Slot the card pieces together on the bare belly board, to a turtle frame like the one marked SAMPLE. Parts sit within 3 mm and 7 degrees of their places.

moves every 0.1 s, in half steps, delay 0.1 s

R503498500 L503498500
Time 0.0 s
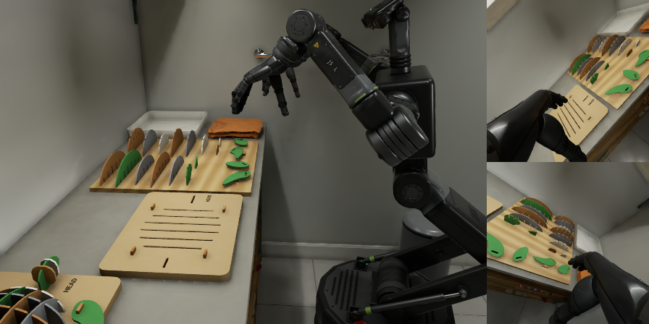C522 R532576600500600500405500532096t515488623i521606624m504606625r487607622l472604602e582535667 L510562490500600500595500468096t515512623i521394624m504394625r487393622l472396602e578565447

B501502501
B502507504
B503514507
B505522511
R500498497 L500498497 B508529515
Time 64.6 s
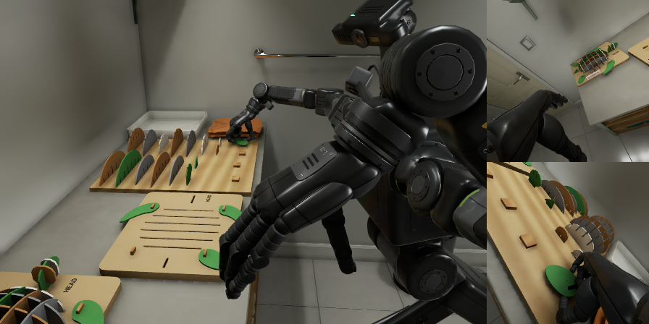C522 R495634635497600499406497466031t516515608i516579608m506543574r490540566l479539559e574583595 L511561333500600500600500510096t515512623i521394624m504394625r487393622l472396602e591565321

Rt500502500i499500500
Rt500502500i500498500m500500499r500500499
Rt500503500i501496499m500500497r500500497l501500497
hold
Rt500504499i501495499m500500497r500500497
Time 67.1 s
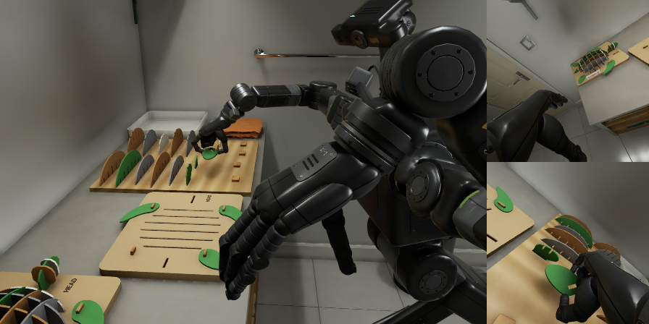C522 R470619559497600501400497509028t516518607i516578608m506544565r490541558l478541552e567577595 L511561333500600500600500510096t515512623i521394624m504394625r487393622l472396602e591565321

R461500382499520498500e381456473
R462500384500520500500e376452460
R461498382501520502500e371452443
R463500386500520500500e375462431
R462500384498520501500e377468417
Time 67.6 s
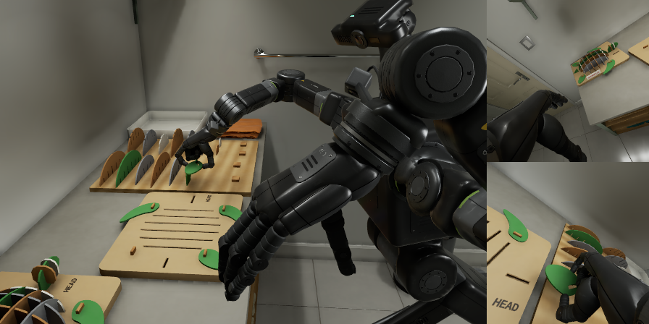C522 R461619530497600501404497526028t516518607i516578608m506544565r490541558l478541552e538567587 L511562333500600500600500510096t515512623i521394624m504394625r487393622l472396602e591565321

R462500384498520501500e385470408
R463500386498520501500e394478399
R463498386500520500500e403482392
R462500384500520500500e412488384
R462498384500520500500e422490374
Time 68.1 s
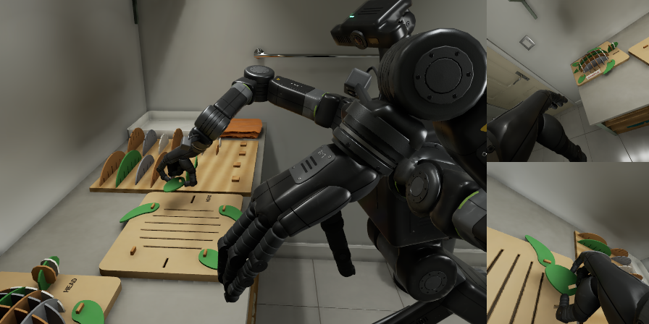C522 R451619501497600502410497542028t516518607i516578608m506544565r490541558l478541552e511560564 L510562333500600500600500510096t515512623i521394624m504394625r487393622l472396602e591565321

R466500386500520500500e435498374
R465498384498520501500e446502369
R463498386498520501500e457506368
R463498386500520503500
R464500387500520500500
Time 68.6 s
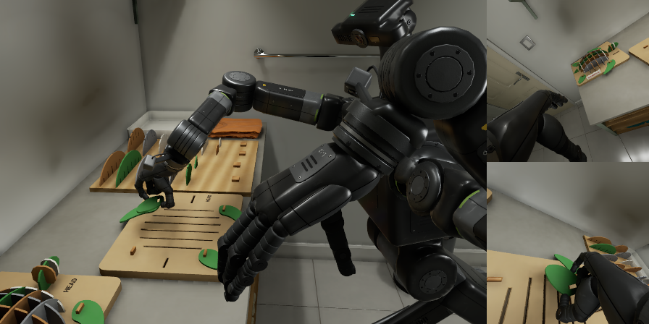C522 R442620472498600502418497558028t516518607i516578608m506544565r490541558l478541552e495559532 L510562333500600500600500510096t515512623i521394624m504394625r487393622l472396602e591565321

R464500387500518500500
R465512392500518503500
R468526402500516503500e512552357
R479544434500512503500e514566398
R489554468e510560443
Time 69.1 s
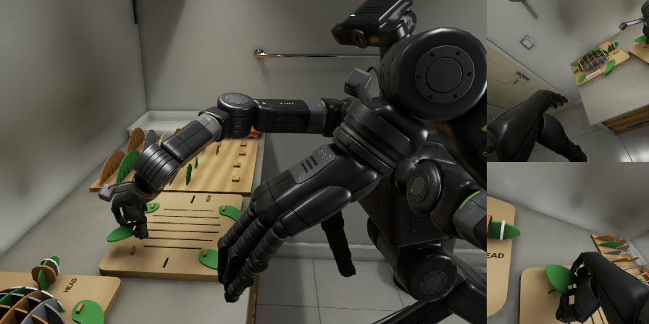C522 R433623445499600502428497569028t516518607i516578608m506544565r490541558l478541552e494567497 L511562332500600500600500510096t515512623i521394624m504394625r487393622l472396602e591565321

R495538494e505536479
R498514501
R501498502498500501500
hold
hold
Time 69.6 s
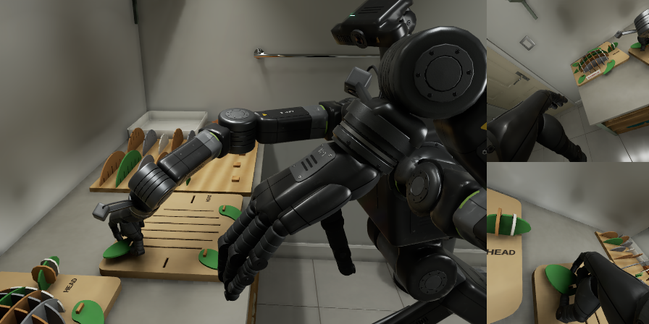C522 R432630442498600502429497571028t516518607i516578608m506544565r490541558l478541552e495575490 L511561333500600500600500510096t515512623i521394624m504394625r487393622l472396602e591565321

hold
hold
R503498508
hold
hold
hold
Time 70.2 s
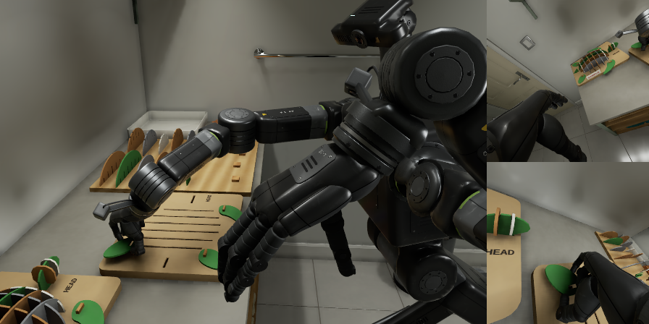C522 R433630443498600502429497571028t516518607i516578608m506544565r490541558l478541552e495575491 L510562333500600500600500510096t515512623i521394624m504394625r487393622l472396602e591565321

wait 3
R502504503498494501500
R505510504494490502500
R504508505494492502500
R504502505
hold
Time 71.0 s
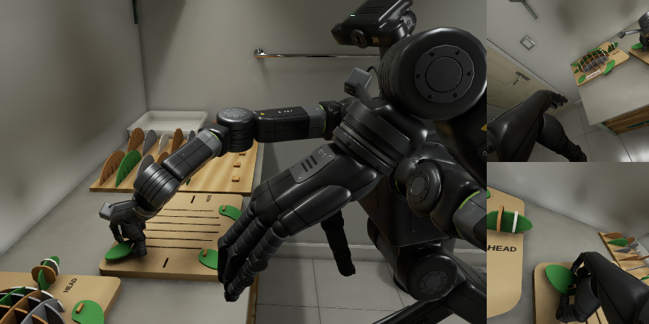C522 R433632443497600499426498567028t516518607i516578608m506544565r490541558l478541552e494575494 L510562333500600500600500510096t515512623i521394624m504394625r487393622l472396602e591565321

R503498500
hold
hold
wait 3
R502502503
R502508503
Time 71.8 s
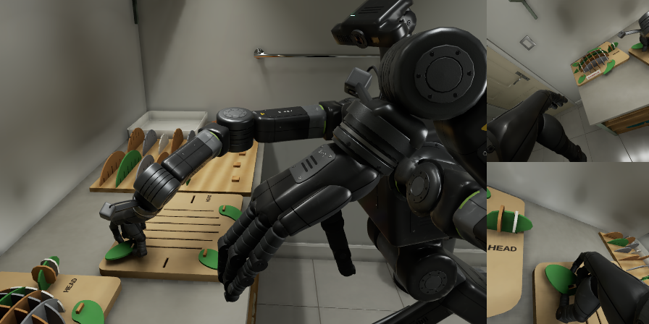C522 R433632443497600499426498567028t516518607i516578608m506544565r490541558l478541552e494575495 L510562333500600500600500510096t515512623i521394624m504394625r487393622l472396602e591565321

R502512503
R501510502
R501506502
hold
hold
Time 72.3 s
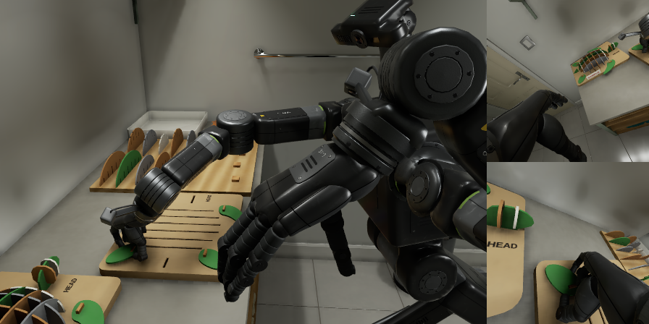C522 R433634443497600499426498567028t516518607i516578608m506544565r490541558l478541552e494577494 L510562333500600500600500510096t515512623i521394624m504394625r487393622l472396602e591565321

hold
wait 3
Rt500501500i501497499
Rt501500500i500499500
R502496503t500499500i500501502
Rt499499500i499502503
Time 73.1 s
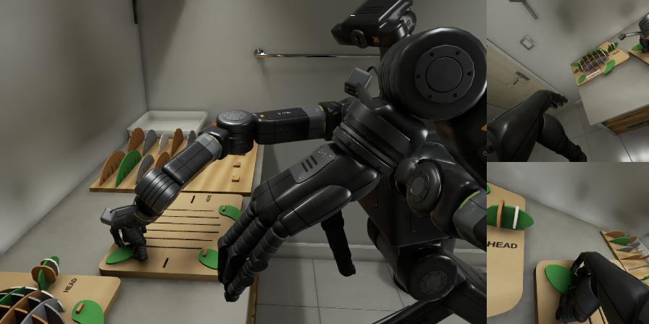C522 R433634443497600499426498567029t517517607i516578608m506544565r490541558l478541552e494577495 L510562333500600500600500510096t515512623i521394624m504394625r487393622l472396602e591565321

Rt499498501i499502504
Rt499497502i499503505
Rt499494507i500503507m500499504r500500502l500499502
Ri500506508m500500506r500500504l500499504
R501504502500500500500i500509507m500499507r500499503l500499503
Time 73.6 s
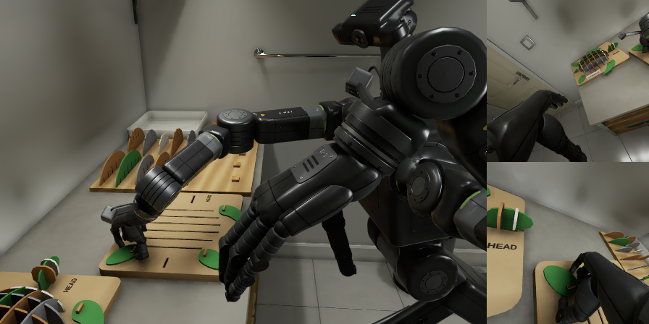C522 R433633443496600499426498567034t515512611i515579614m506544567r490541559l478540553e494577495 L511562333500600500600500510096t515512623i521394624m504394625r487393622l472396602e591565321

Rt498498502i499511505m500500505r500500502
Rt500499501i500512503m500500503r500500502l501500502
Ri500512502m500500502r500500502
R498512507t501500500r500500502
R498508507i500512501r500500502l500500502
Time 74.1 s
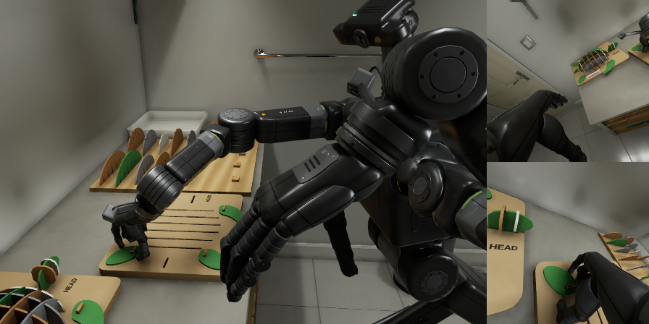C522 R433632442495600500426496567038t515510615i515582619m506543574r490541563l479540557e494576494 L511562333500600500600500510096t515512623i521394624m504394625r487393622l472396602e591565321

R498494507t500501500i499504501r500499503l500499502
R499472506t500505500i500496500m500500499r500499501l500500501
R505454526499498498500t500506500i500491499m500500497r500500497l501500497
R515450561500494500500t500505499r500500497l501501497
R522462593500490500500t500496500i500502497m500500502r500500502l500500502
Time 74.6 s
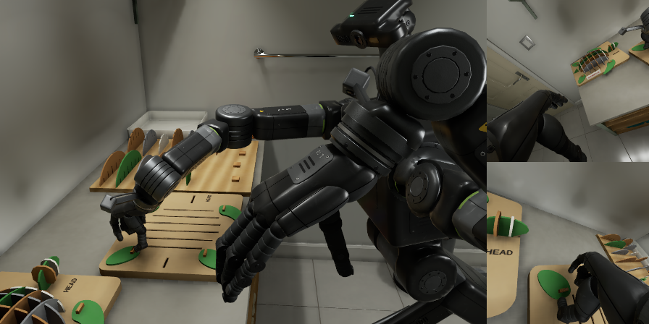C522 R434626448496600500425497566031t515515614i515581619m506543571r490540563l479540556e493572502 L510562332500600500600500510096t515512623i521394624m504394625r487393622l472396602e591565321

R523472609500486500500t500496501i500502500m500500502r500500503l500500503
R520478602500486500500t500500501i500498500m500500499r500501500l500500501
R516482583502490499500t500498500i500501498m500500501r500500501l500500501
R512488553502494499500
R506494525
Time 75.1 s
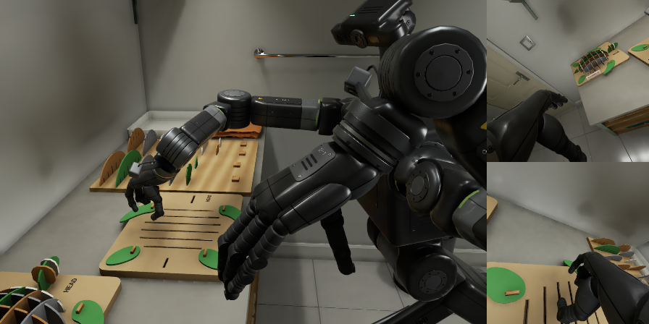C522 R437621468495600500420496559035t515512615i515582617m506543573r490540565l479539559e493570525 L510561333500600500600500510096t515512623i521394624m504394625r487393622l472396602e591565321

R503498508
hold
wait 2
Rt500498502i499503503
Rt503491507i499510508
Rt497485509i499517508
